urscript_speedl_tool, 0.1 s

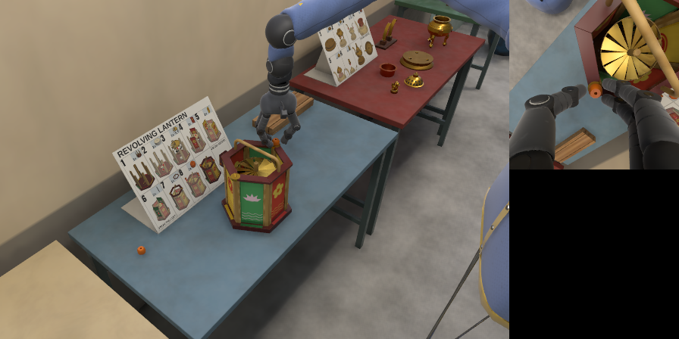R 69 833 1123, 0 100 0, -99 0 -11, 26, tips 0 -25 177, 15 23 178, -15 24 178. Base. Camera 1078, 0 65 76, 100 0 0

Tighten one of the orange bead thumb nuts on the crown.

speedl(in_tool([-0.007, 0.000, -0.002, -0.02, 0.02, -1.80]), a=5)
rq_move(210)
set_thumb([0.000, 0.000, 0.000])
set_index([0.000, 0.000, 0.000])
set_middle([0.000, 0.000, 0.000])
set_base([0.000, 0.000, 0.00])
